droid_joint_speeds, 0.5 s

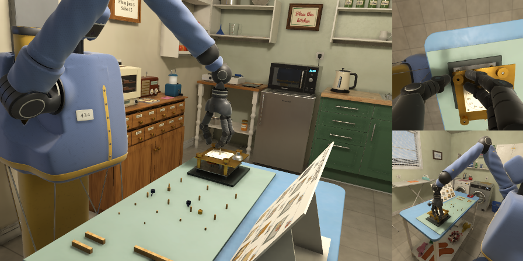R joints 147 -11 -124 107 -29 40 -142, 549 260 106, 0 0 -100, 100 -7 0, 30, tips 0 -27 177, 15 26 178, -15 26 178. Torso joints 454. Base. Camera 1141 -782 472, -53 81 -26, 82 57 8

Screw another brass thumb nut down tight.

[0.00, 0.00, 0.00, 0.00, 0.00, 0.00, 0.00, 0.87, 0.000, 0.011, -0.002, 0.000, -0.010, 0.000, 0.000, -0.010, -0.001, 0.000, 0.000, 0.000, 0.000]
